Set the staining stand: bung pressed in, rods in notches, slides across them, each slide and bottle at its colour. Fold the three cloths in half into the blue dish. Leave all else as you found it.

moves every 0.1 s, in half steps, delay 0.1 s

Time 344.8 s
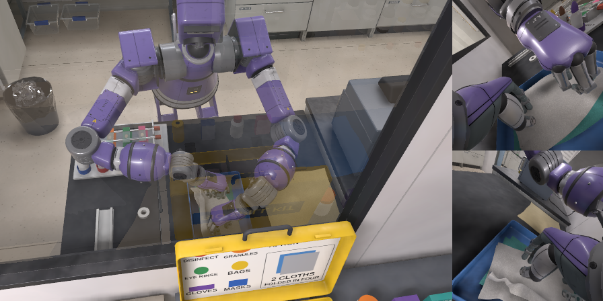C550 R505782441500600500599500516014t515532624i523562626m506562625r490540566e408726444 L511782412500600500599500516014t515467625i521439625m504438625r487438621e565741479

L500500500
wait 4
R500502500
L500502500
R500502500
R500502500
hold
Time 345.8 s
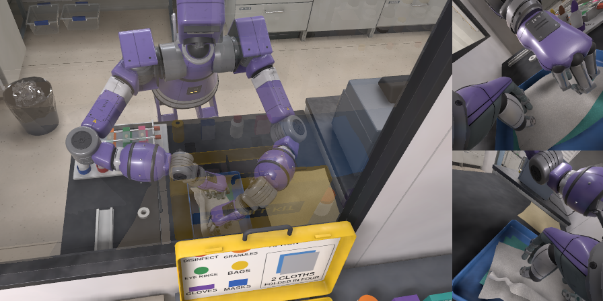C550 R504782441500600500599500516014t515532624i523562626m506562625r490540566e408726444 L511782412500600500599500516014t515467625i521439625m504438625r487438621e565742479

R500502500 L500502500
R500502500
R500504500
hold
hold
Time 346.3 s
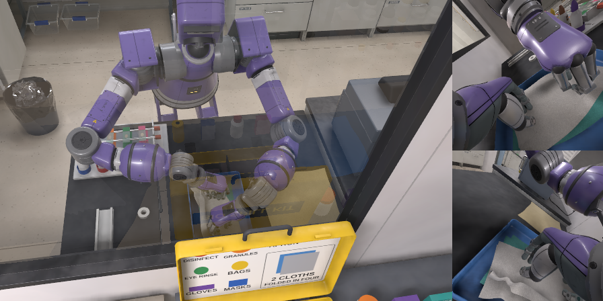C550 R504783441500600500599500516014t515532624i523562626m506562625r490540566e408726444 L511782412500600500599500516014t515467625i521439625m504438625r487438621e565742479

hold
R502500500
R504500500 L504502500
R506502502 L506502500
R508502502 L508502502
R508502502 L508502502
R506502500 L508502502
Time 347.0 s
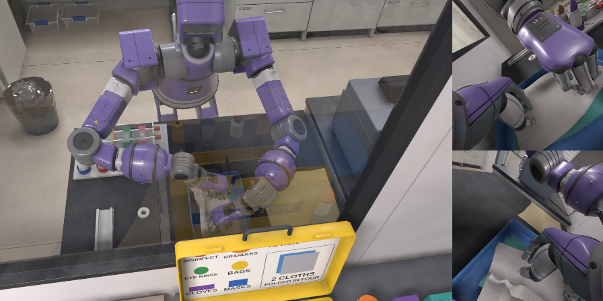C550 R506783442500600500599500516014t515532624i523562626m506562625r490540566e409727444 L512783412500600500599500516014t515467625i521439625m504438625r487438621e566742479

R506504500 L508502500
R508504500 L508500500
L506500500
hold
hold
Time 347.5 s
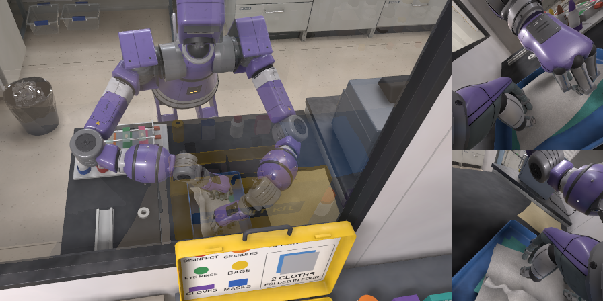C550 R507784442500600500599500516014t515532624i523562626m506562625r490540566e411727444 L514783412500600500599500516014t515467625i521439625m504438625r487438621e567742480

hold
R498500500 L496502500
R494500500 L492502500
R488500500 L486504500
R484500498 L484504500
R488502498 L488506498
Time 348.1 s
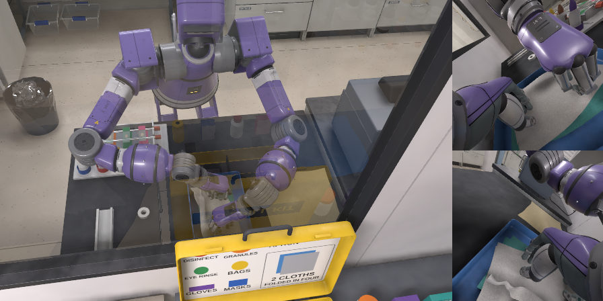C550 R506784442500600500599500516014t515532624i523562626m506562625r490540566e410727444 L512784412500600500599500515014t515467625i521439625m504438625r487438621e566742480

R492504498 L492506498
hold
R498502500 L500502500
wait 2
L500500500
R500502500
L500502500
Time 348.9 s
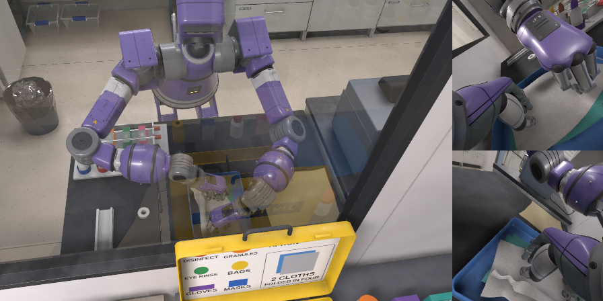C550 R504784442500600500599500516014t515532624i523562626m506562625r490540566e408727445 L511785412500600500599500516014t515467625i521439625m504438625r487438621e565743479

R500504500
L500502500
R502504500 L500502500
L500504500
R500504500
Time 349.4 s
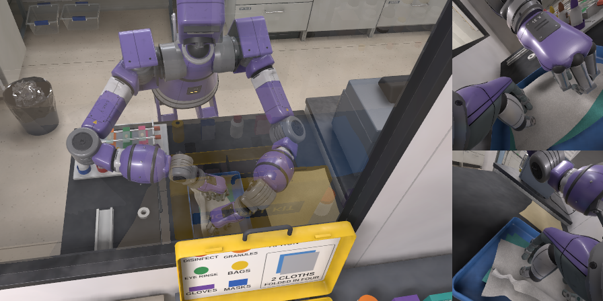C550 R504785441500600500599500516014t515532624i523562626m506562625r490540566e408728445 L511785412500600500599500516014t515467625i521439625m504438625r487438621e564743479

L500502500
hold
Ri501500500 L500504500i500500501
hold
L500502500
Li500499500
hold
Li501498500
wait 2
R502504500i499500500 L502502500
R504502500 L506502502
R506502500m501500500 L508502502i500499500
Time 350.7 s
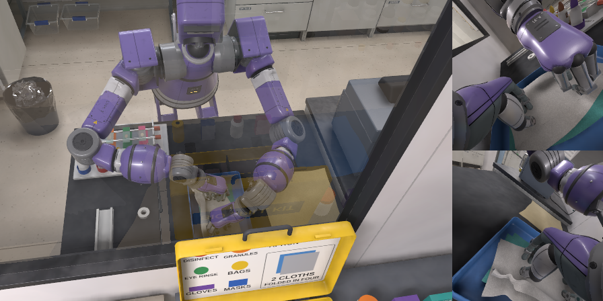C550 R505785441501600500599499516014t515532624i524561625m506561625r490540566e408728445 L511785412500600499599500516014t515467625i522439625m504439625r487438621e564743479

R508504500i500501500 L508502500
R508502502 L508502500t499501499i499500500
R508502502 L508502500
R508502502m499500500 L508502502
R508502502 L508502502t500501500r500501500
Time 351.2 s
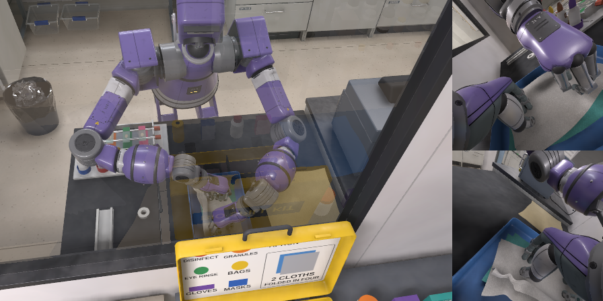C550 R506785442500600500599500516014t515532624i523561625m507561625r490540566e410728444 L513785412500600500599500515015t515468624i521438625m504438625r487438621e565743480

L506502500t501496500i500503500m500501500r500505500
Lt501491498i500506498m500503499
Ri501501500 Lt502487496i500508497m500504498
Lt501492498i500505498m500503499r500502500
Ri501501501 Lt500499500i500500501m500501500
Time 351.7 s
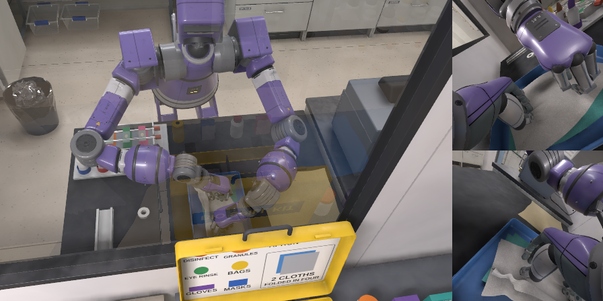C550 R507785442500600500599500516014t515532624i524561625m506561625r490540566e411728444 L514786413500600500599500516000t516458621i521445623m504442624r487443622e566743480

Lt500502501i500499501m500499501
Lt500503502m500500501r500502500
Lt500504502i500499501
Lr500502500
Ri500501500 Lr500502500
Lt499501500m500501500r500502500
L500500500t499501500
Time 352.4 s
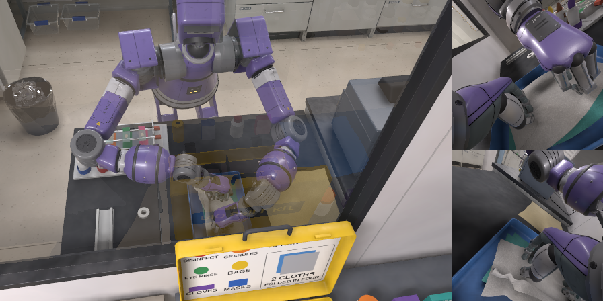C550 R507785442500600500599500516014t515532624i524561625m506561625r490540566e411728444 L514785413500600500599500516004t516462624i521444625m504443625r487447622e566743480

R500500500 L500498500t499502500
R500496500i500501500 L500494500
R500492500 L500490500
R500490500 L500490500t500503501i500496501m500496501r500493500
R500490500i500499500 L500492500t500504501i500495501m500495501
L500494500502500500500i500496500r500492500
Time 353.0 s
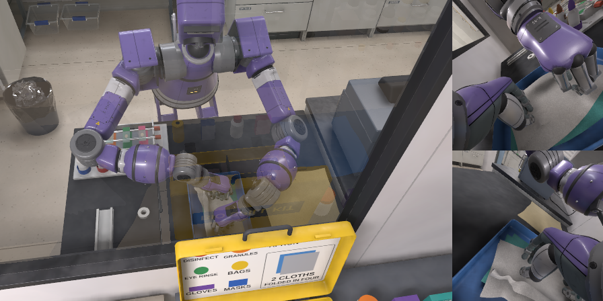C550 R507784442500600500599500516014t515532624i524562625m506561625r490540566e411728444 L514784413500600500599500515007t515465624i521442625m504442625r487446622e566743480

hold
L500500500
hold
hold
R500492500t500495500i500505500m500505500 L500494500t500504500i500496500m500496500r500496500
R500484500t500489500i500511500m500511500 L500486500t500510500i500490500m500490500r500490500
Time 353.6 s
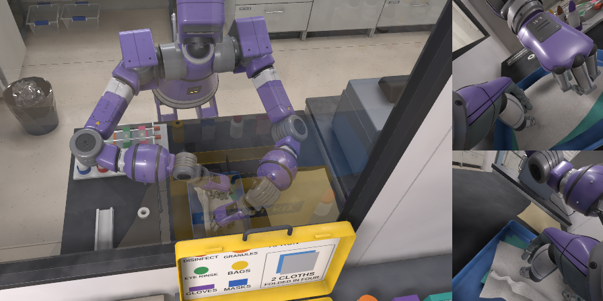C550 R507783442500600500599500516014t515532624i524561625m506561625r490540566e411728444 L514783413500600500599500516015t515468625i521438625m504438626r487438622e566742480

R500474500t500485500i500515500m500515500 L500476500t500515500i500485500m500486500r500486500
R500468500t500483500i500517500m500517500 L500470500t500517500i500483500m500484500r500485500
R500460500t500483500i500517500m500517500 L502460500t500518500i500483500m500483500r500483500
R504456502m500511500 L504456500
R516458504 L514458502
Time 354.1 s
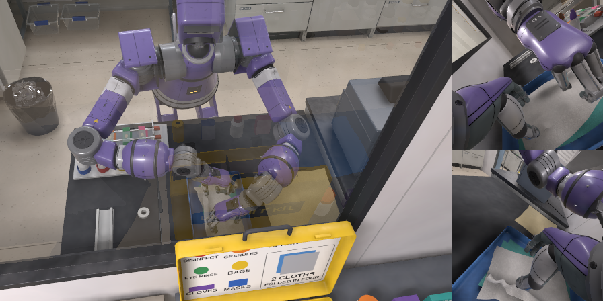C550 R507775442500600500599500516061t515509625i524586626m506586625r490540566e410725443 L514775413500600500599500515061t515491625i521415625m504415626r487415622e567740479

R530466508 L528468504
R546482514e544490482 L546480508
R558494518 L556494510
R564502520500502500500 L562502512
R564504522 L564504512500502500500
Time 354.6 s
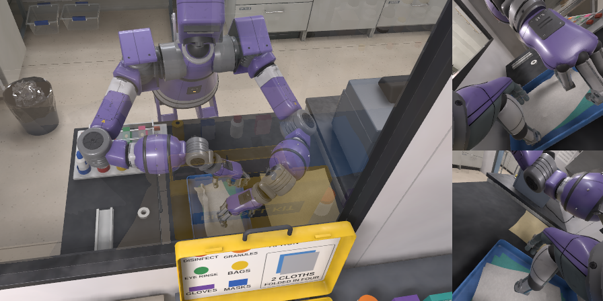C550 R518769445500600500599500516068t515505624i524588626m506588625r490540566e419722439 L524770414500600500599500515068t515495625i521412625m504412626r487412622e573737481

R566504522 L566502512
R566502522 L566504512
R568502522 L568504512
R566502522e568500496 L566504512
R564504520e566498498 L564504510e528490520
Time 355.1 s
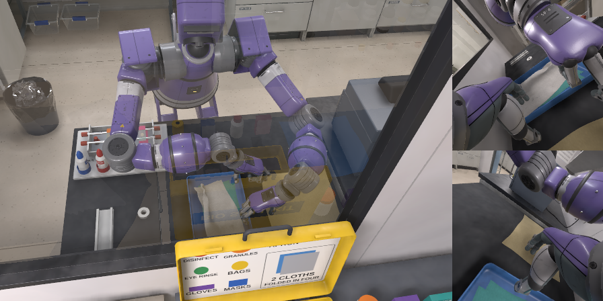C550 R535770451500600500599500515068t515505624i524588626m506588625r490540566e436724437 L541770418500600500599500515068t515495625i521412625m504412626r487412622e580737487

R566504520 L564504510e526488518
R566502522 L566502512
R566502522 L566504512
R564502522500502500500 L566504512500502498500
R566502520 L564504512
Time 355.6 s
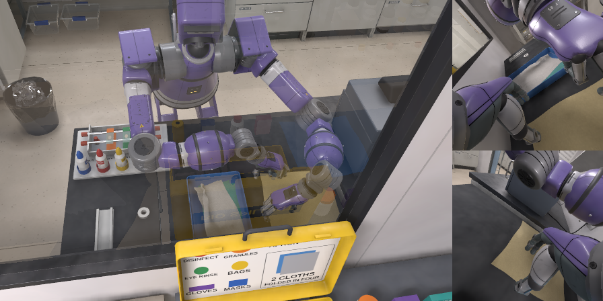C550 R552771457500600500599500515068t515505624i524588626m506588625r490540566e454724438 L558771421500600500599500515068t515495625i521412625m504412626r487412622e587735492

R566504520 L564502512
R566506522 L564504510500500500500
R560512520 L560512510
R554518516 L552520508
R544528510e542506522 L542530508
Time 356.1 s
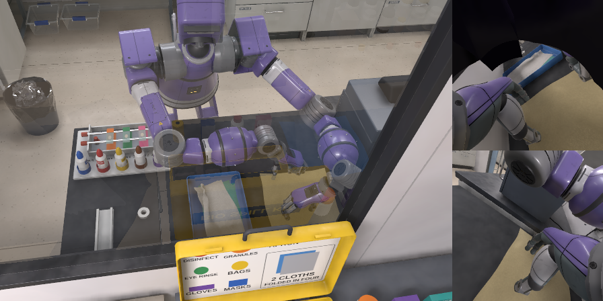C550 R568773462499600500599500514068t515505624i524588626m506588625r490540566e470725444 L574773424500600500599500514068t515495625i521412625m504412626r487412622e590733495

R534536508 L532536506
R524536504 L524536504
R518530502 L518530502
R514524502 L512522502
R510518502 L508518502
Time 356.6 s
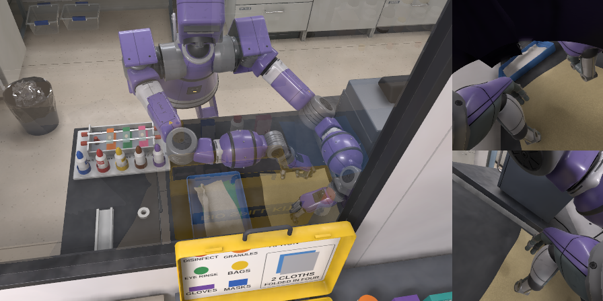C550 R576781463500600500599500514068t515505624i524588626m506588625r490540566e479728449 L582782425500600500599500514068t515495625i521412625m504412626r487412622e590733495

L504508500
R500504500
hold
R500500500 L500500500
hold
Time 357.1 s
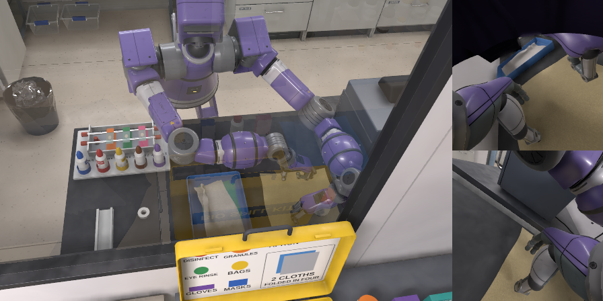C550 R577783464500600500599500514068t515505624i524588626m506588625r490540566e480730450 L582783425500600500599500514068t515495625i521412625m504412626r487412622e589734495

hold
R500500500
R500504500 L500504500
R500506500 L500506500
R500508500 L500508500
R500508500 L500508500
R500510500 L500508500
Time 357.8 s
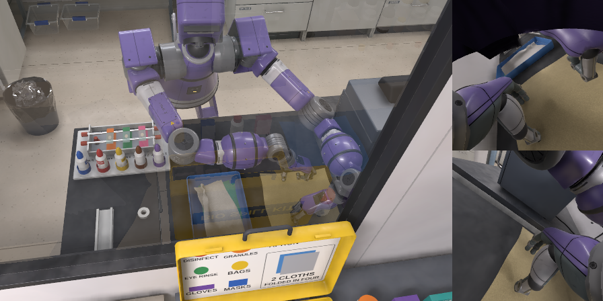C550 R577784464500600500599500514068t515505624i524588626m506588625r490540566e480730450 L582784425500600500599500514068t515495625i521412625m504412626r487412622e589734495

R500508500 L500506500
R500508500 L500506500
R500508500 L500508500
R500508500 L500508500
R500508500 L500508500
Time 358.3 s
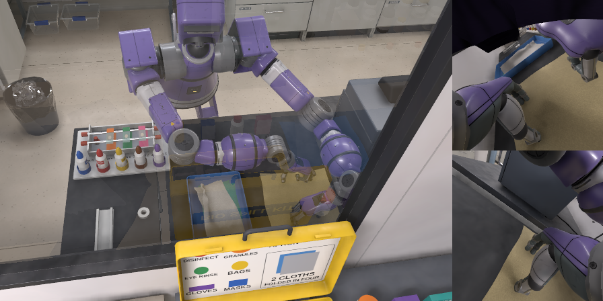C550 R577786464500600500599500514068t515505624i524588626m506588625r490540566e480732451 L582786425500600500599500514068t515495625i521412625m504412626r487412622e589735495

R500508500 L500508500
R500510500 L500508500m500499500
hold
R498510498 L502508500
Rm501501501
hold
Rm501501501 Lm500498501
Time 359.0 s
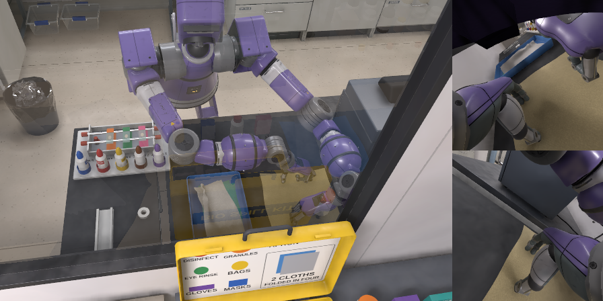C550 R577787464501600500599499514068t515505624i524588626m506588625r490540566e480732451 L582787425500600499599500514068t515495625i521412625m504412625r487412622e588735494

Rt500501500
Rm500502501
Lt501499499
Rt500504500i500498500m500498500 Lt500498500i500503500m500502501r500503500
Rt500506500i500495500m500495500 Lt500495500i500505500m500505500r500505500
R498508500 Lt500494500i500505500r500505500
Ri500495500 L502510500i500505500m500505500r500505500
Rt500506500i500495500m500495500 Lt500495500i500505500r500505500
Ri500495500m500495500 L504508502t500495500i500505500r500505500
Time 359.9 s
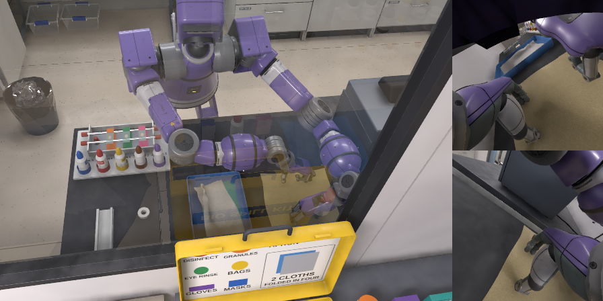C550 R577787464501600500599499514063t515507624i524583626m506587625r490540566e480732451 L582787425500600499599501514061t515491624i521416625m504414625r487418622e588735494

R500510498t500506500i500495500m500495500 Lt500495500i500505500m500505500r500505500
Ri500495500m500495500 Lt500495500i500505500r500505500
R498510498t500501500i499495500m500495500 Lt500495500i500505500m500505500r500505500
Ri499495500m500495500 Lt500495500m500505500r500505500
Ri500495500m500495500 L504510502i500505500r500505500
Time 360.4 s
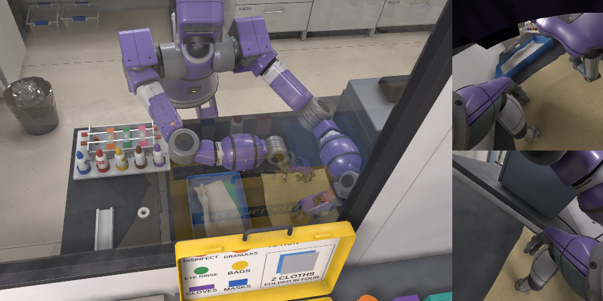C550 R577787464501600500599499514059t515508624i524580626m506583625r490540566e480732451 L582787425500600499599500514055t515488624i521417625m504417625r487426622e588735494

Ri500495500m500495500 Lt500495500m500505500r500505500
Rm500495500 Lr500505500
Ri500494499m500495500 Lt500495500i500501500m500505500r500505500
Ri500499499m500495500 L504508502t500495500r500505500
Rm500495500 Lt500494500m499500500r500505500
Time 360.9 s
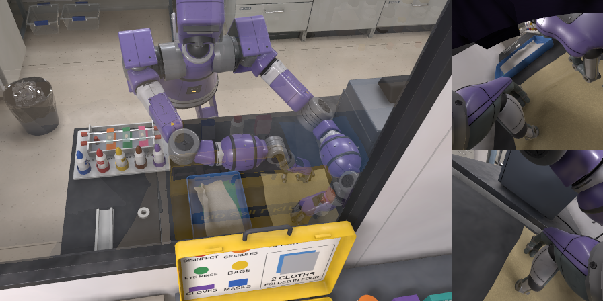C550 R577787464501600500599499514055t515507624i524576625m506579625r490540566e480732451 L582787425500600499599500514053t515487625i521418625m504420625r487434622e588735494

Rt501508500i499498500m500497499 Lr500505500
Rt501520499i499491499m500491498r500500497 L502510500t500494500r500505500
Rt502530496i499486498m499486497 Lr500505500
R500508500t502532494i499486497m499487497r500500497 L502508500t501494500r500506500
Rt502530493i499489498m500490498r500500497 L502508500t501493499r500506500
